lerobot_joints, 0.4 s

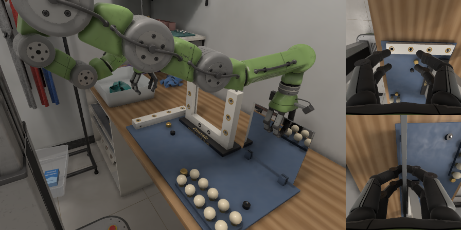R joints 9 61 -7 43 139 119 -50, 684 -297 971, -1 -1 -100, -100 0 1, 0, tips 19 -5 145, 18 7 145, -18 7 146, -18 -5 146. L joints 10 -21 58 82 105 165 -85, 435 260 974, 0 0 -100, 100 0 0, 54, tips 18 35 147, 18 -35 147, -18 -36 147, -18 35 146. Torso joints 796. Base. Camera 40 -646 1391, 46 74 -50, 86 -52 2
{"right_j1.pos": 9.2, "right_j2.pos": 60.8, "right_j3.pos": -7.2, "right_j4.pos": 42.5, "right_j5.pos": 139.1, "right_j6.pos": 119.1, "right_j7.pos": -49.9, "right_grip.pos": 0, "right_thumb_x.pos": 18.8, "right_thumb_y.pos": -5.1, "right_thumb_z.pos": 144.8, "right_index_x.pos": 18.4, "right_index_y.pos": 7.5, "right_index_z.pos": 145.5, "right_middle_x.pos": -18.4, "right_middle_y.pos": 7.2, "right_middle_z.pos": 145.6, "right_ring_x.pos": -18.4, "right_ring_y.pos": -5.3, "right_ring_z.pos": 145.7, "left_j1.pos": 10.5, "left_j2.pos": -20.7, "left_j3.pos": 57.6, "left_j4.pos": 81.9, "left_j5.pos": 105.0, "left_j6.pos": 165.1, "left_j7.pos": -85.4, "left_grip.pos": 43, "left_thumb_x.pos": 18.3, "left_thumb_y.pos": 35.1, "left_thumb_z.pos": 146.5, "left_index_x.pos": 18.4, "left_index_y.pos": -35.1, "left_index_z.pos": 146.9, "left_middle_x.pos": -18.4, "left_middle_y.pos": -35.7, "left_middle_z.pos": 146.8, "left_ring_x.pos": -18.4, "left_ring_y.pos": 35.1, "left_ring_z.pos": 146.4, "t1.pos": 795.7, "forward.pos": 0.0, "left.pos": 0.0, "turn_left.pos": 0.0}

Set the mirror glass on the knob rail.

{"right_j1.pos": 5.2, "right_j2.pos": 55.3, "right_j3.pos": 3.8, "right_j4.pos": 51.7, "right_j5.pos": 122.0, "right_j6.pos": 144.7, "right_j7.pos": -63.2, "right_grip.pos": 0, "right_thumb_x.pos": 18.8, "right_thumb_y.pos": 30.5, "right_thumb_z.pos": 115.9, "right_index_x.pos": 18.4, "right_index_y.pos": -41.6, "right_index_z.pos": 98.1, "right_middle_x.pos": -18.4, "right_middle_y.pos": -41.7, "right_middle_z.pos": 98.8, "right_ring_x.pos": -18.4, "right_ring_y.pos": 43.5, "right_ring_z.pos": 97.8, "left_j1.pos": 10.6, "left_j2.pos": -20.7, "left_j3.pos": 57.5, "left_j4.pos": 82.0, "left_j5.pos": 105.1, "left_j6.pos": 165.1, "left_j7.pos": -85.4, "left_grip.pos": 43, "left_thumb_x.pos": 18.3, "left_thumb_y.pos": 35.7, "left_thumb_z.pos": 146.5, "left_index_x.pos": 18.4, "left_index_y.pos": -35.1, "left_index_z.pos": 146.9, "left_middle_x.pos": -18.4, "left_middle_y.pos": -35.6, "left_middle_z.pos": 146.9, "left_ring_x.pos": -18.4, "left_ring_y.pos": 35.5, "left_ring_z.pos": 146.1, "t1.pos": 795.9, "forward.pos": -0.2, "left.pos": 0.0, "turn_left.pos": 0.0}
